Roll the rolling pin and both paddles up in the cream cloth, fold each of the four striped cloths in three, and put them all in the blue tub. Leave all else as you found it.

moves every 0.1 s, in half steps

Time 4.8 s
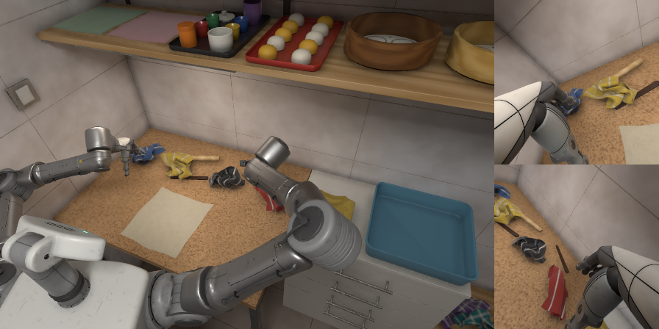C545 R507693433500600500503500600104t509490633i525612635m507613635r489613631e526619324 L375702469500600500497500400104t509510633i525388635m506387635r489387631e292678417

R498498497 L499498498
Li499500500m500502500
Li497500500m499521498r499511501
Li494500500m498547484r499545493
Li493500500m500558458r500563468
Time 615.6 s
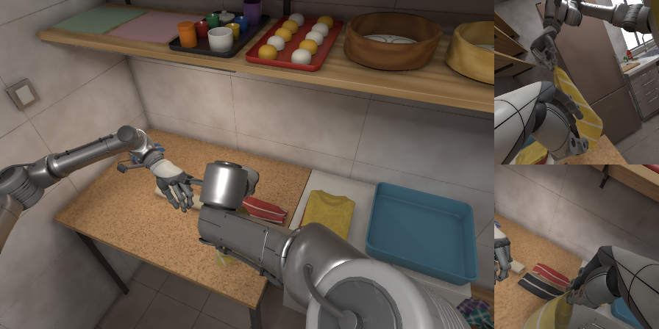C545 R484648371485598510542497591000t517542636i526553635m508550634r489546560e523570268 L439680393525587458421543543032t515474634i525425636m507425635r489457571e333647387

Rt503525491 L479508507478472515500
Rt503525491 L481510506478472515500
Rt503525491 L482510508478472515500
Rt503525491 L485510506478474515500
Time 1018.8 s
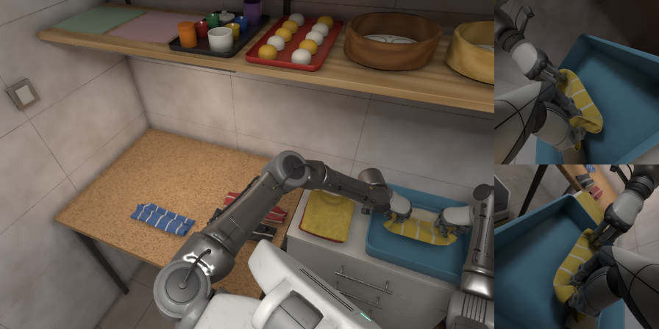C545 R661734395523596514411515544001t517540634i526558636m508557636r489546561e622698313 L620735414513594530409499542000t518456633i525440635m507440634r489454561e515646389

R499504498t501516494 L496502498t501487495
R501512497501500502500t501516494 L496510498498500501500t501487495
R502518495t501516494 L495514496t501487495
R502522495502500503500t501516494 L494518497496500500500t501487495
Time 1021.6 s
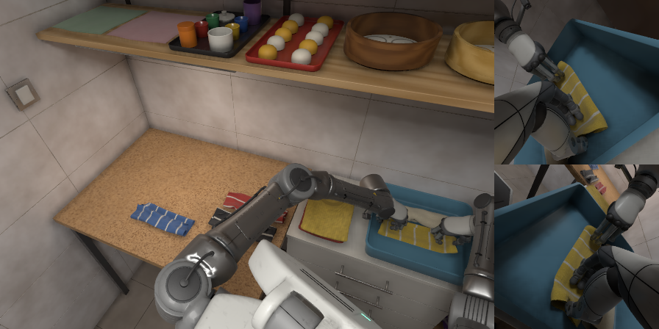C545 R664745393522597513411514544029t515528634i526573636m507573635r489543571e622698312 L618745415502595530408490538029t515472634i526427635m507427635r489456571e520654385

R496494498498502492500 L495492498506498506500
R496494498498502492500 L496492498506498506500
R496496498497500495500 L495494496503498505500
hold
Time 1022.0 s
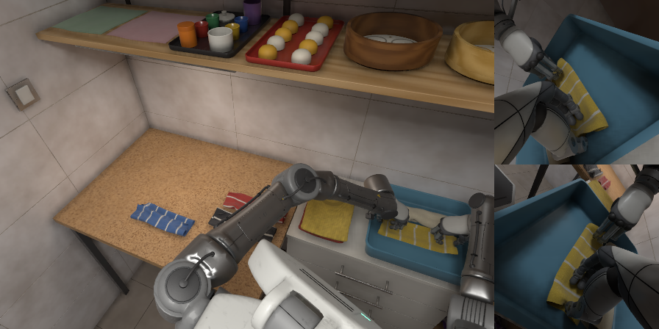C545 R664744393527596511413519545029t515528634i526573636m507573635r489543571e622699312 L618744415497594533408484537029t515472634i526427635m507427635r489456571e522652383

hold
R497494499500502496500 L496496498502500503500t500501500i500499500m500499500
R499490498499502494500t499496500i500504500m500504500 L496492498504498507500t499505500i500496500m500496500
R501486497498502492500 L495488496506496510500
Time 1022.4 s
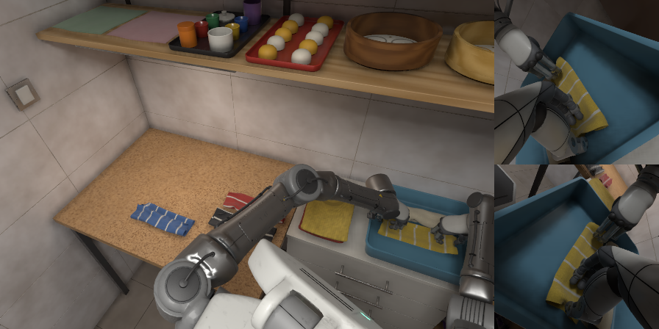C545 R665744393529595510413521545031t515527634i526574636m507574635r489543571e621700312 L617744415494594534409481536031t515473634i526425635m507425635r489456571e523652382

R501482497498502492500 L492482498506496510500i500497500m500497500
R499478498497502495500 L492478498505498509500t500501500
R500474496498502497500 L490474499
R500466496 L490468499500500500500
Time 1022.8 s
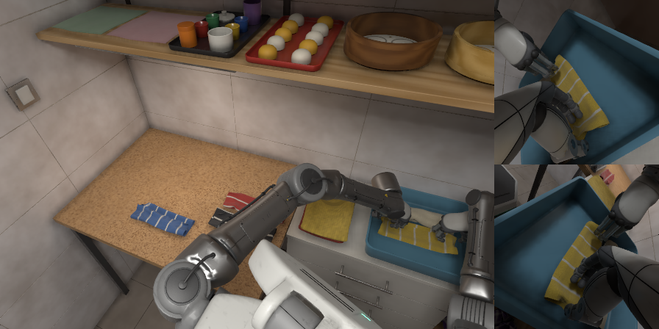C545 R666740393533594508415526546037t514524634i526577636m507577635r489543571e622699312 L616740415488592537409475534038t514476634i526423635m507423635r489456571e525649381

R500462496500500500500 L488462500500500496500
R499460498501498502500 L488460500499502494500e485474513
R496460498502498503500 L488460500496502493500e482476513
R494462497 L486462499496502493500e478480517
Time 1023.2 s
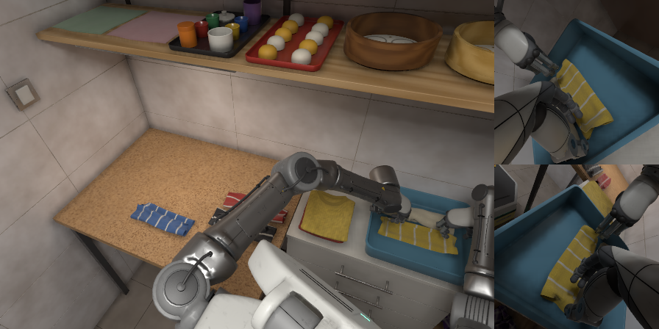C545 R666732392532594509414525546037t514524634i526577636m507577635r489543571e623697312 L615733415492593536409478535038t514476634i526422635m507423635r489456571e521641384

R492462498502500503500 L484462500496502493500e474482519
R486464499502500503500 L481464499495504491500e474482519
R484466500500500504500 L481466499495504491500e474486519
R482468501500498504500 L481468499495502491500
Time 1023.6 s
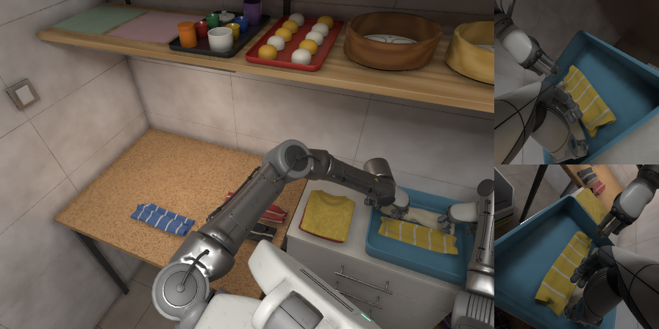C545 R664726392529595510414522546037t514524634i526577636m507577635r489543571e624696313 L613726416498594533408485537038t514476634i526422635m507423635r489456571e515634388

R481470499 L481472499496502493500
R483478498501500502500 L484476500499502494500
R486482499501500502500 L486482499499502494500
hold
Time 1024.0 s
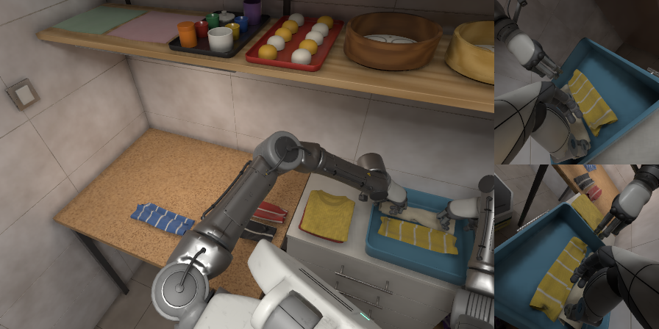C545 R662721392528595511413520545037t514524634i526577636m507577635r489543571e623696313 L610721416502595532408489539038t514476634i526422635m507423635r489456571e510630391

L495494498
R497498499
L496498498
hold
hold
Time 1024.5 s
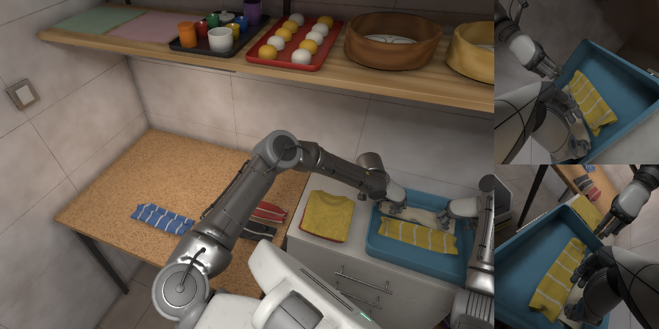C545 R661721393527596511413520545037t514524634i526577636m507577635r489543571e623695313 L610721416503595531408490539038t514476634i526422635m507423635r489456571e509630391

R480496505503500501500t500499500i500501500m500501500 L480496502t500502500i500498500m500498500
R462494510t499496500i500505500m500504500 L461494508t499505500i500494500m500494500
R442492515504498500500t499494500i500506500m500506500 L440492516499500498500t499506500
R429490517505498502500e485520497 L428492520e444486527
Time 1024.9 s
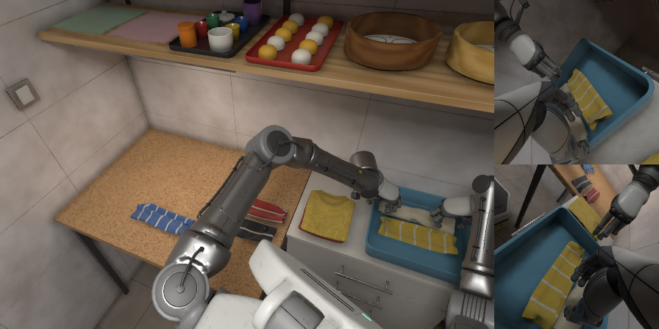C545 R657720394527596512413519545042t514522634i526580636m507580635r489543571e621699314 L605720417504595531408490539044t514479634i526419635m507419635r489456571e504627394

R415492521506498503500e495520487 L416492522498502497500e435484528
R412492520e503516485 L409492522e427482530
R408494520505498504500e495516491 L406492521497500499500e419488528
R406492521506498503500e480518502 L404492522497500499500e418494526
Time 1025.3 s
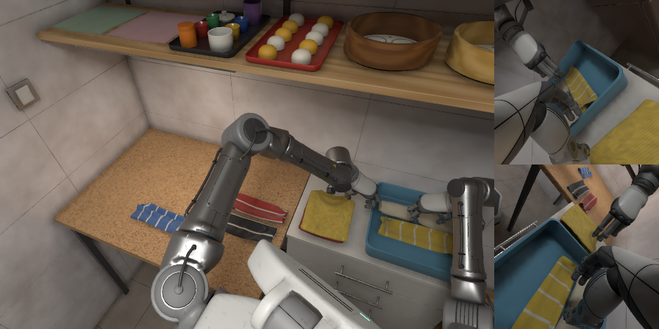C545 R637719399526595517412516545049t513518634i526583636m507583635r489543571e619703311 L586719423506595530409493540050t513482634i526417635m507417635r489456571e489621399

R403494520505498504500 L403496520
R405494519505500504500 L405496519499500498500
R405496519503498505500 L406496517499500498500
R406498517 L406498517497500499500e410514516
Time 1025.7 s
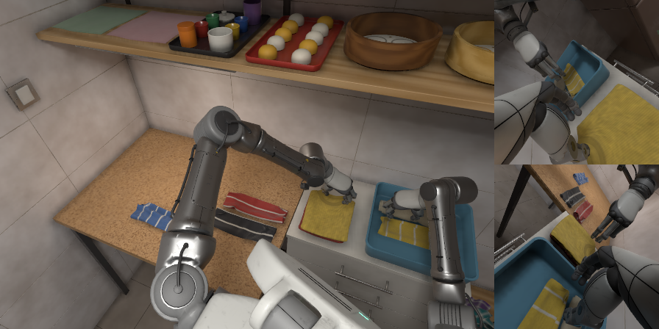C545 R618718404523595520411512545049t513518634i526583636m507583635r489543571e612708313 L567718427508595530409495540050t513482634i526417635m507417635r489456571e471618403

R407498514502498503500 L405498515497500499500e408518513
R407498514500500504500 L404500513497500499500e408520508
R406498512501500506500e476506514 L405500510497502499500e408524504
R403498511500498504500e485500511 L404500509496502500500e408526499
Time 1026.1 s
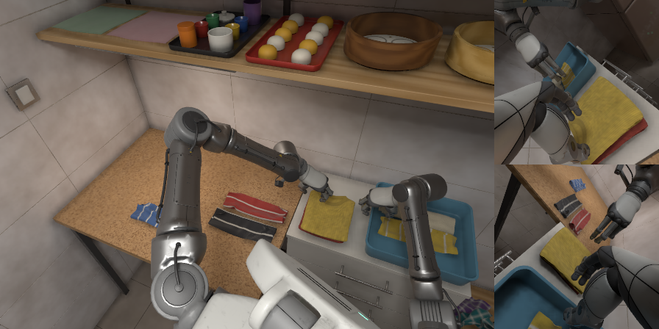C545 R598718407520596520411510544049t513518634i526583636m507583635r489543571e605711316 L547718431509596528409497541050t513482634i526417635m507417635r489456571e451620404

R404500506498498505500e495496507 L404498509495500503500
R403498507497498506500e489494513 L403498507495500503500
R403498504498500508500e494490513 L403500504495500503500
R403500504498500508500e499486514 L403502502492500502500
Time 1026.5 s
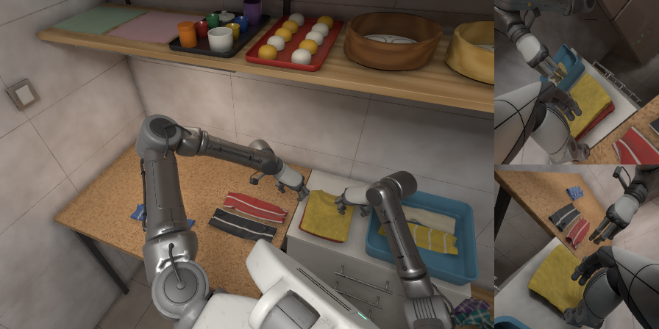C545 R577718409517597519410507543049t513518634i526583636m507583635r489543571e603710318 L527718433508597525409497541050t513482634i526417635m507417635r489456571e432623401

R404500501497498506500e495486516 L403500502492500502500
R404500501497498506500e491484521 L404500501492500502500
R403500500497498506500e491482521 L407500502493500504500
R405502499496500509500e495476524 L406500500493500504500
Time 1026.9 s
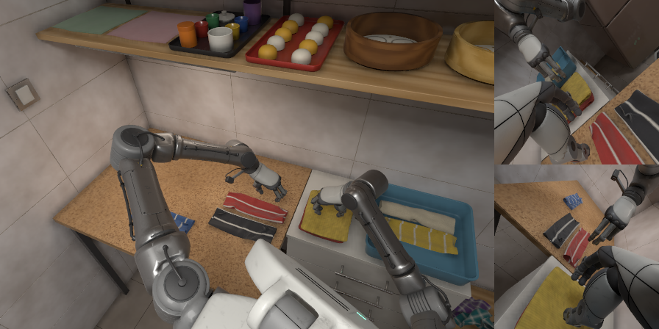C545 R557718410513598516410505543049t513518634i526583636m507583635r489543571e601707322 L506719433507598520409498541050t513482634i526417635m507417635r489456571e416626396

R408502499496500509500e496472525 L408502499490500503500
R409502498495498507500e492470527 L409502498490500503500
R411502497495498507500e489468529 L410502500490500503500
R413502496495500507500e490464531 L412502499490500503500
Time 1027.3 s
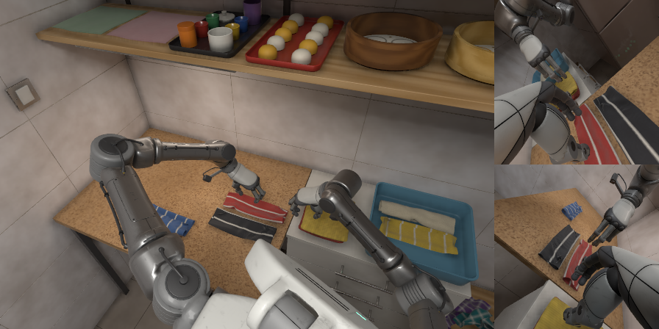C545 R537719410509599512409503542049t513518634i526583636m507583635r489543571e600701327 L487720433506599514409499542050t513482634i526417635m507417635r489456571e405627389

R417502496495500507500e493458532 L414504498490500503500
R420506497493500508500e488460532 L418506498492500502500
R423520498494500510500e472484523 L418520498490500503500
R426536496494500510500 L422536496489500504500
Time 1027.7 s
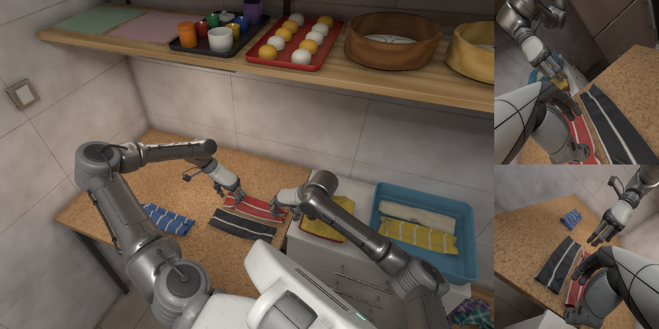C545 R522721410505600508409501542049t513518634i526583636m507583635r489543571e597694333 L471721433505600508409501542050t513482634i526417635m507417635r489456571e398629384

R433548495493500508500 L431548496490500503500
R441550494492500507500 L440552495490500503500
R453544494494500506500 L453544494492500502500
R468534495496500505500 L465532495494500501500
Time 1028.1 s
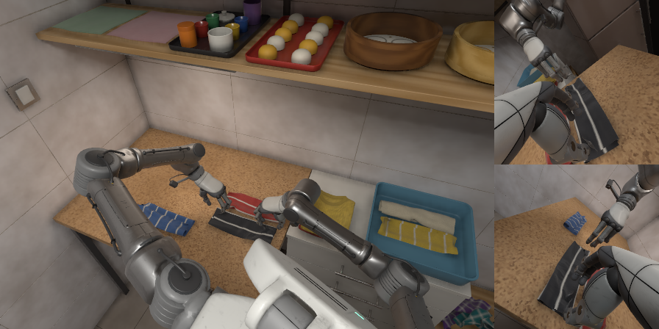C545 R508731409499600502409498542049t513518634i526583636m507583635r489543571e587699334 L457731433503600501409503542050t513482634i526417635m507417635r489456571e396634384

R484518495 L482516496497500502500
R495504496
hold
hold
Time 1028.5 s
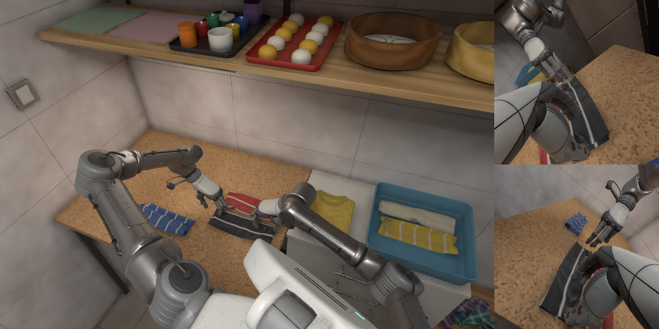C545 R505734409498600501409498542049t513518634i526583636m507583635r489543571e586700334 L454735432503600498409503541050t513482634i526417635m507417635r489456571e396635385

L501498497
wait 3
R502498496 L503496498
R505498497 L505498497
L505498497
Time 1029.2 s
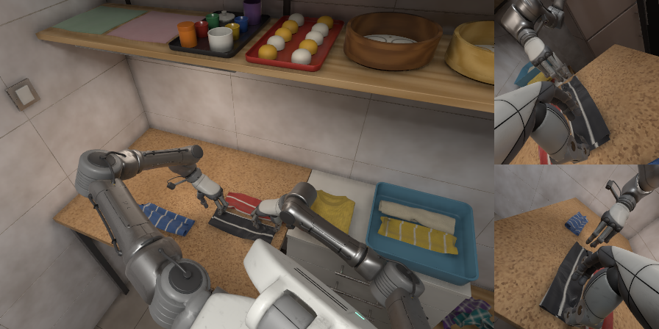C545 R505734409498600501409497542049t513518634i526583636m507583635r489543571e586700334 L454735432502600499409503541050t513482634i526417635m507417635r489456571e396635385

hold
hold
R501500497 L501498497
R501504497 L501502497
R501510497 L502510496
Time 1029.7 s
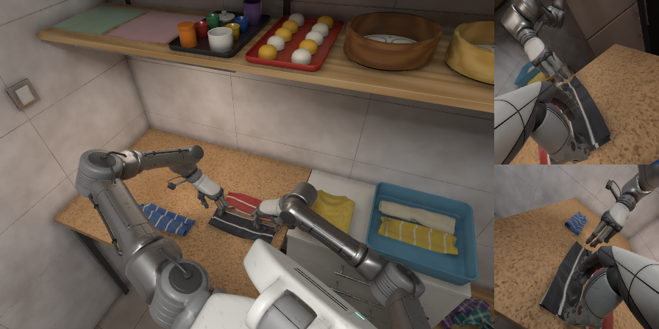C545 R505735409498600501409497542049t513518634i526583636m507583635r489543571e586701334 L454735432502600499409503541050t513482634i526417635m507417635r489456571e397635385

R501520497 L502518496
R501528497 L502526496
R501530497501500502500 L502528496e515516514
R502530496 L502528496e516518516
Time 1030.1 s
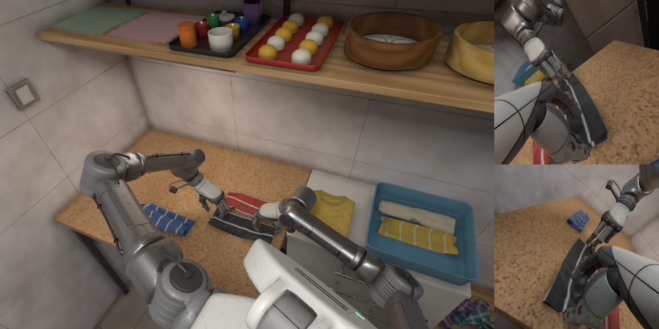C545 R505740409498600501409497542049t513518634i526583636m507583635r489543571e585703332 L455740432502600498409503541050t513482634i526417635m507417635r489456571e398638387

R502530496 L502528496502502499500e516520516
R501528497 L502528496
R501522497 L501522497
R501516497 L502514496
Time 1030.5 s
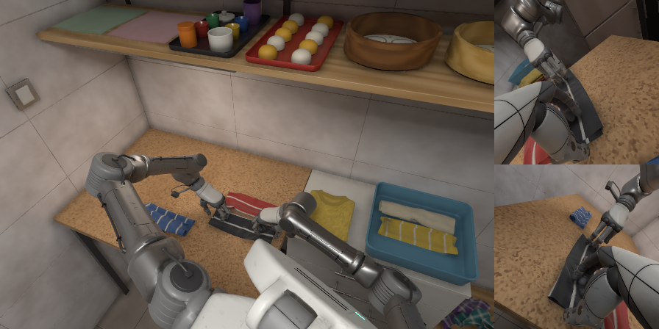C545 R505747409497600501409497542049t513518634i526583636m507583635r489543571e584705331 L455747432503600499409503542050t513482634i526417635m507417635r489456571e400641389

L502506496
R501500497
hold
hold
R501500497
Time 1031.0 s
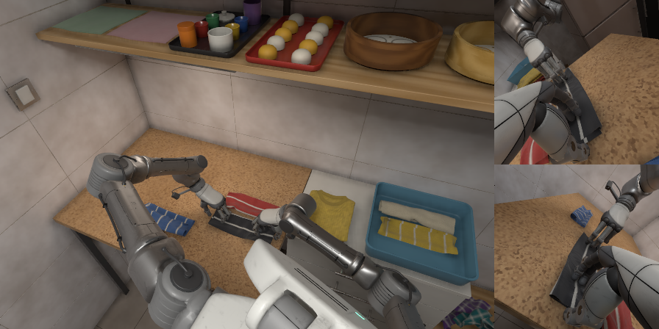C545 R505748409497600501409497542049t513518634i526583636m507583635r489543571e584706331 L455748432503600499409503542050t513482634i526417635m507417635r489456571e400642389

L501502497
R501502497 L501504497
R501502497 L501506497
R501502497 L501506497
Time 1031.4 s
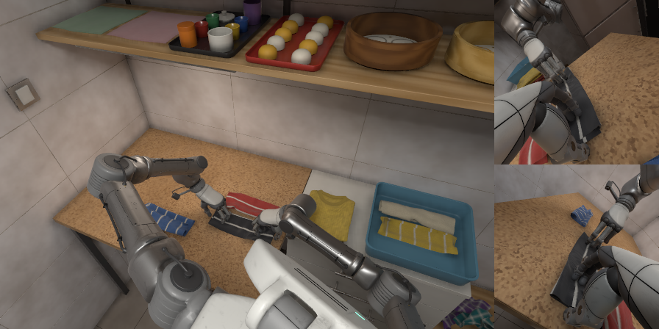C545 R505748409497600502409497542049t513518634i526583636m507583635r489543571e584706330 L455748432503600499409503542049t513482634i526417635m507417635r489456571e400642389

R501502497 L501508497
Lm500499500
Lt500499500
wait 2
Rt500503500i500498500m500499500 Lt500498500i500501500m500501500
R499502498t501507500i500494500m500495500 L502508496t501495500i500505500m500505500
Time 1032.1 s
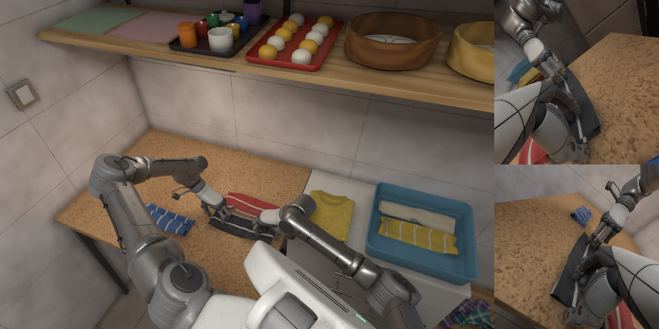C545 R505748409497600502409497542049t513518634i526583636m507583635r489543571e584706331 L455749432503600499409503542050t513482634i526417635m507417635r489456571e401642389

R497502499t502510500i500491500m500492500 L504506495t501492500i500508500m500508500
R496502500501500502500t502511500i500494500m500489500 L504506495499500498500t502488500i500511500m500511500
R496502500t501505500i500493500m500495500 L504506495i500505500m500504500
R496504500t501505500m500496500 L506506494i500505500m500504500
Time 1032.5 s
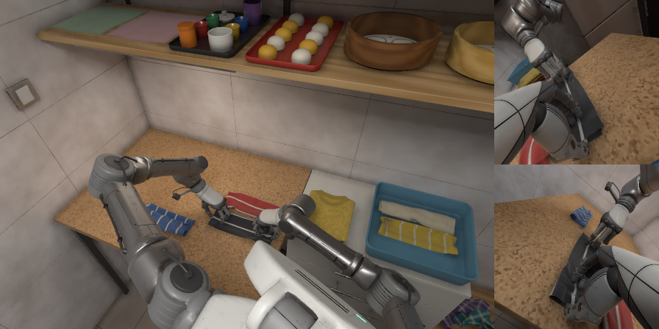C545 R505748409497600502409496542034t514524635i526576636m507573635r489543571e583706331 L456748432503600499409503542039t514480634i526423636m507426635r489456571e401642389

R494504501t501505499i500497499 L508506493499500498500t501494500i499505500
R494504501501500502500t501513497i499495498m500495498r500501498 L508506493t501493500
R494504501t502520495i499492497m500492497r500500497 L508506493t501492500
R494502501t502519495i499492498r500500497 L508506493m500501500
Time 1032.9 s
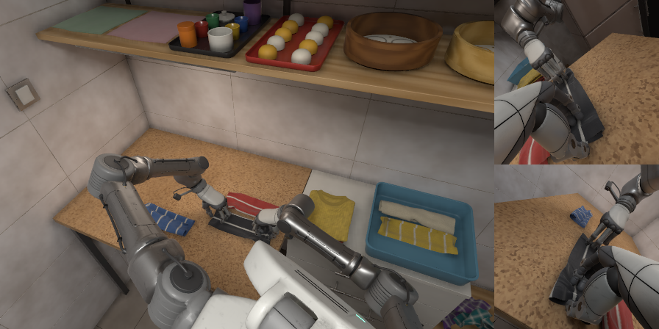C545 R504748409496600502409496542025t515529634i525571635m507570634r489544570e582706331 L457748431503600499409503542037t513481635i526427636m507428635r489456571e401642389

R496500500501498502500t500512497r500500497 L508506493498500497500t502490499
Rt499505499m500498500r500500497 L508506493t502487498i500505499m500503500
R502500499501500502500t499500501i500498501m500500501r500500497 Lt502480496i499508498m500505498r500500497
Rt498497502i500500501r500500497 Lt503474494i499509497m500507497
